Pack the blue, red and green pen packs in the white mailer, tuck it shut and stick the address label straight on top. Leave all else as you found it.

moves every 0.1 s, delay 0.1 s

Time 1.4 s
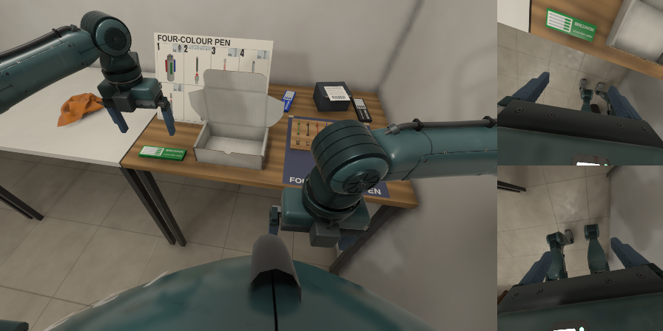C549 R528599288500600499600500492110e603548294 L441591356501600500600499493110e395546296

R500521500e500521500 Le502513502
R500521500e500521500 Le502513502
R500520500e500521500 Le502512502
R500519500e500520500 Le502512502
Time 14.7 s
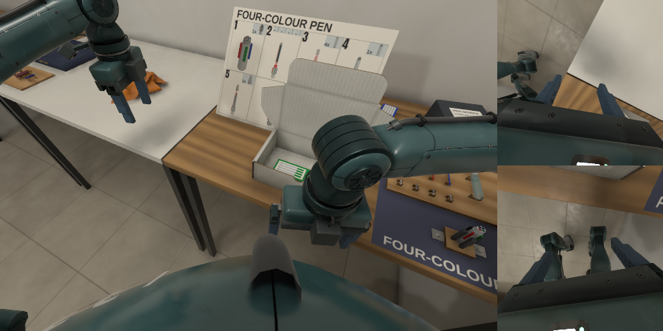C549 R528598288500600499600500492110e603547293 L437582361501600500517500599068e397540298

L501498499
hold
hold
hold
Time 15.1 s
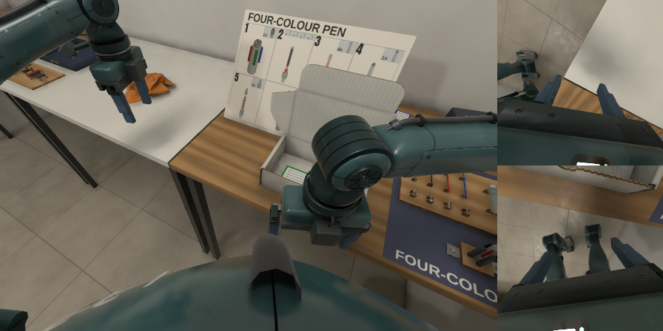C549 R528598288500600499600500492110e603547294 L437581362500600500517500599068e397540299

hold
hold
R511492505501502500475
R523482511502503499500
R533475515503504499500
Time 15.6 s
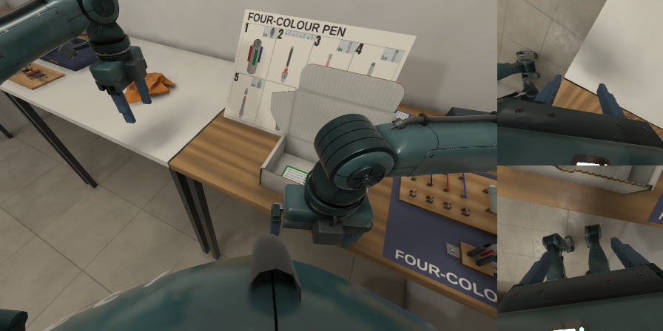C549 R530597289500600500600500491110e605546292 L437581362500600500517500599068e397540299

R538472518504505498500
R540470520504506498500
R540470520504506498500
R540470519504505498500
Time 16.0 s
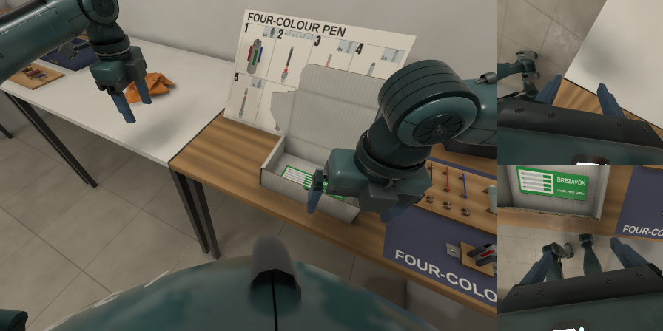C549 R546585297502600505599499483103e618539281 L437581362500600500517500599068e397540299

R540470519504505498500
R541470520504506498500
R541471521504506498500
R540473524504505498500
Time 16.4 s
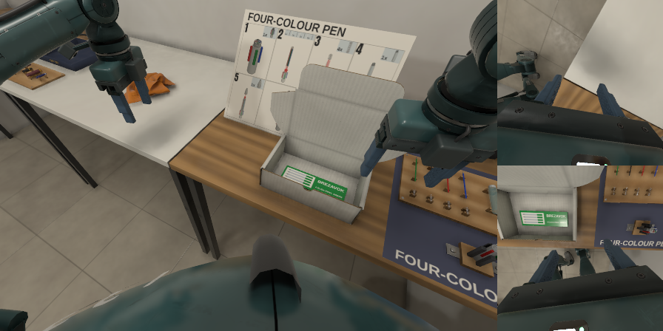C549 R564571306505599511597498475085e627534269 L437581362500600500517500599068e397540299

R539476527504506498500
R539480531505506498500e504495491
R538484534505506497500e501493496
R536489538504506497500
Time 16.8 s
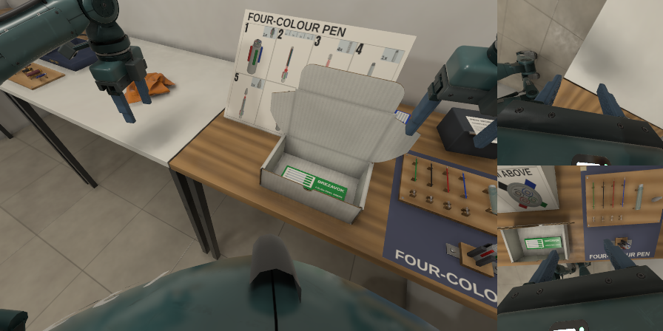C549 R581561318509598517594498467085e630532263 L437581362500600500517500599068e397540299

R533494542504506498500
R531501545505506498500
R529507546505506498500
R526514546505506498500
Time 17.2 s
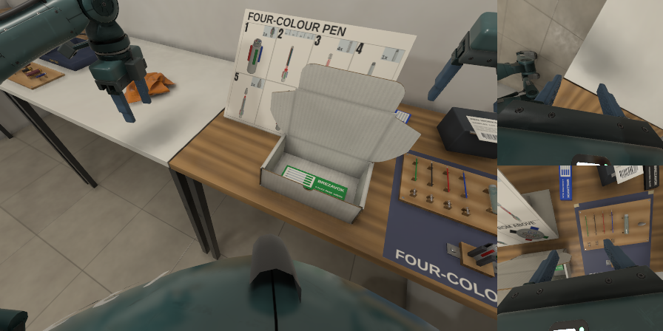C549 R597557335513597522591497458085e628531266 L437581362500600500517500599068e397540299

R524519545505506498500
R521524544505505497500
R519529543505505497500
R516533541505506498500e486508520
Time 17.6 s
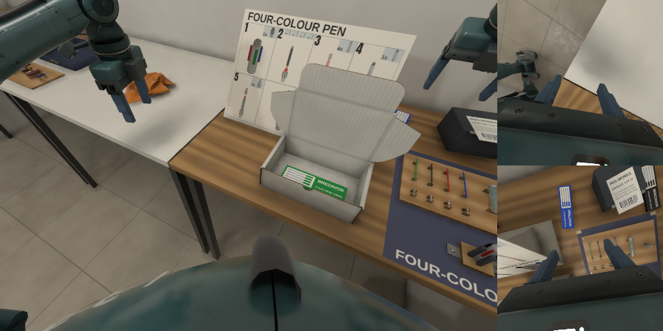C549 R608565355518595526586497450085e624534274 L437581362500600500517500599068e397540299

R515536540505506498500e485510519
R514536539505505498500e482513521
R512536537505505498500e480512521
R510529530504504499500
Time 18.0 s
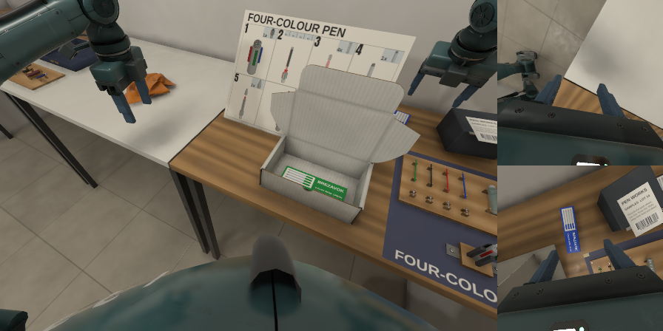C549 R615580372523592530582499442085e617539283 L437581362500600500517500599068e397540299

R507521522503503499500
R503512512
hold
R498501501
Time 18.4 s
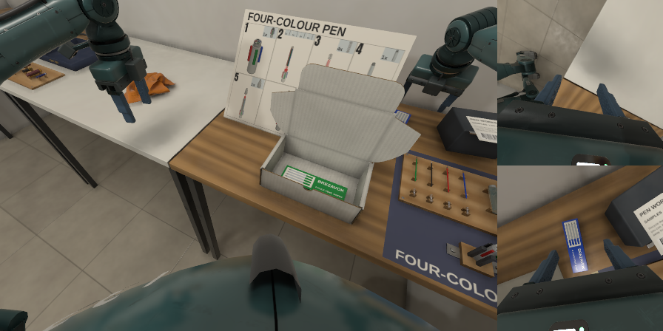C549 R619589382526591532579500438085e610542289 L437581362500600500517500599068e397540299

hold
hold
hold
R500514501
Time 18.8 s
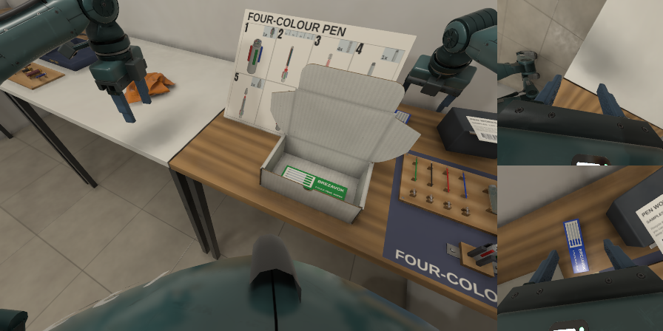C549 R619589382526591533579500438085e609542289 L437581362500600500517500599068e397540299

R500529502501501500500
R500534502
R501531501
R500528500
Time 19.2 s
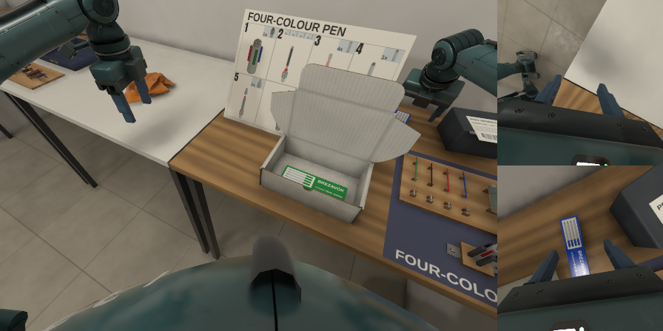C549 R619599382526591533578500438085e609546289 L437581362500600500517500599068e397540299

R500524500
R499514500
hold
hold
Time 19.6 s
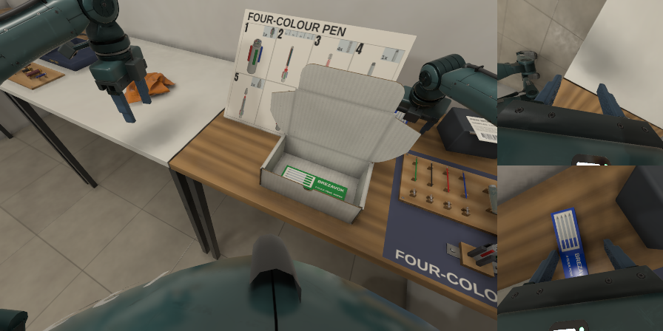C549 R619609382526591533578500438085e607551290 L437581362500600500517500599068e397540299

R501500500500500500497
hold
R500500500500500500497
hold
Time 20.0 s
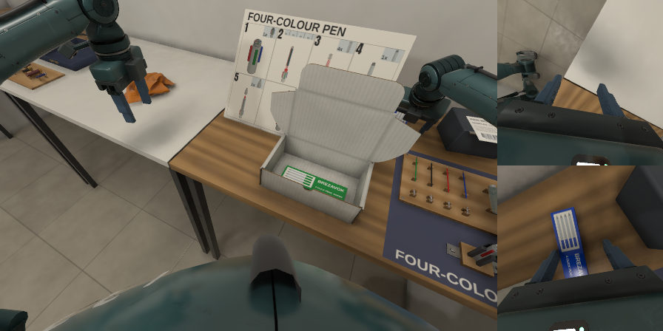C549 R619609382526590534578500438080e607551290 L437581362500600500517500599068e397540299

R500499500500500500497
hold
R500500500500500500497
hold
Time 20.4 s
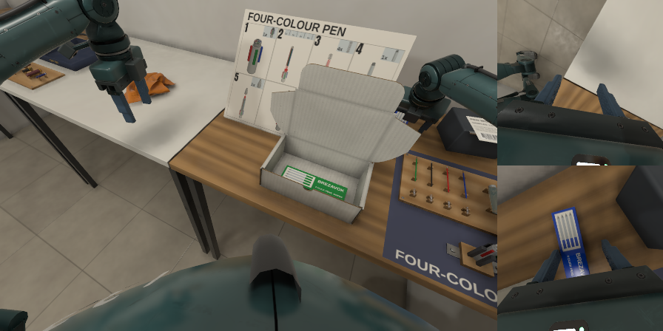C549 R619609382526590534578500438077e608551290 L437581362500600500517500599068e397540299

R500500500500500500497
hold
R500500500500500500497
hold
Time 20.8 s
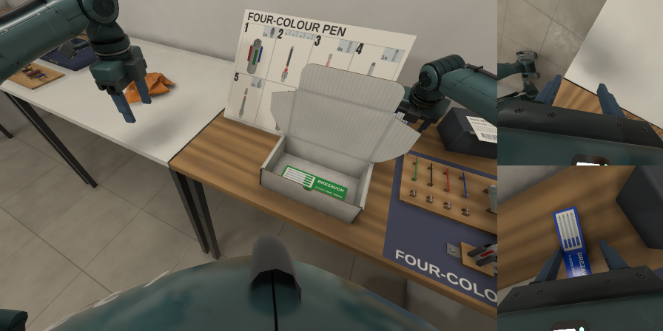C549 R619609382526590533578500438071e608551290 L437581362500600500517500599068e397540299

R500500500500500500497
hold
R500500500500500500497
hold
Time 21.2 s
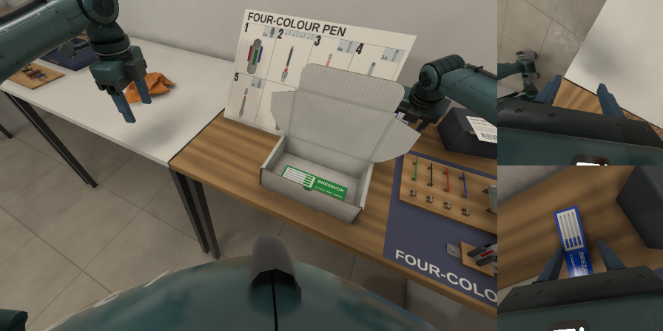C549 R619609382526590534578500438065e608551290 L437581362500600500517500599068e397540299

R500500500500500500497
hold
R500500500500500500497
hold
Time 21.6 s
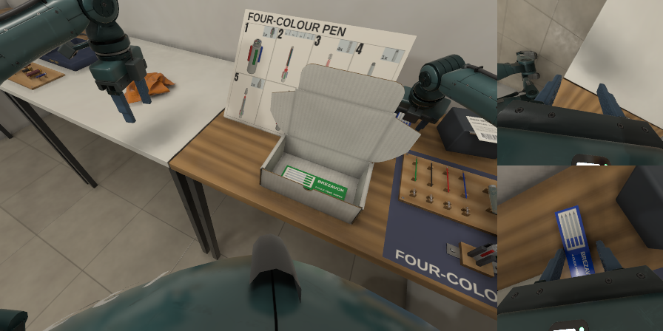C549 R619609382526590533578500438059e608551290 L437581362500600500517500599068e397540299

R500500500500500500497
hold
R500500500500500500497
hold
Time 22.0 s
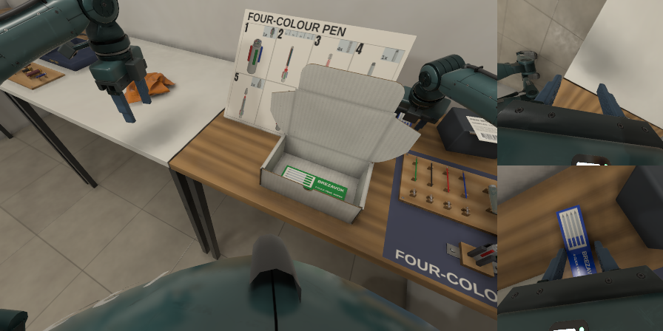C549 R619609382526591534578500438050e608551290 L437581362500600500517500599068e397540299

R500500500500500500497
hold
R500500500500500500497
hold
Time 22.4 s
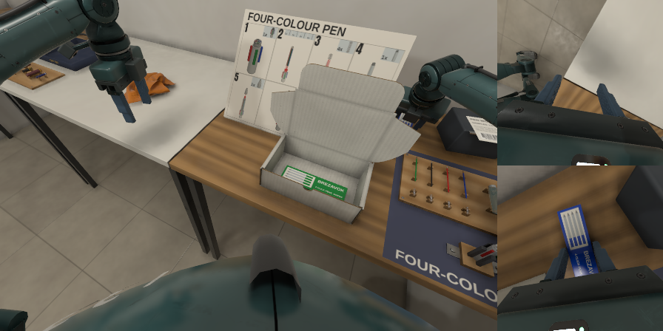C549 R619609382526591533578500438047e608551290 L437581362500600500517500599068e397540299

R500500500500500500497
hold
R500498500
R500489500
R500478500
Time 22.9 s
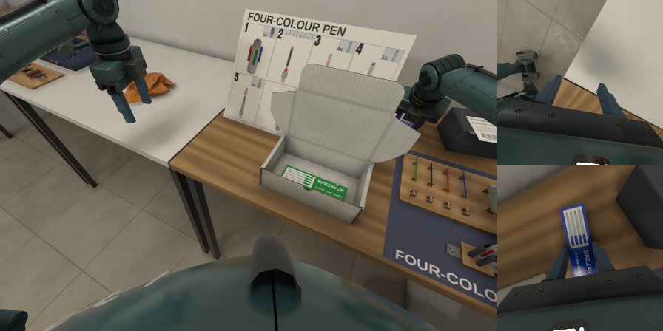C549 R619608382526591533578500438044e608551290 L437581362500600500517500599068e397540299

R500469500
R500465500e503482500
R500470500
R500478500
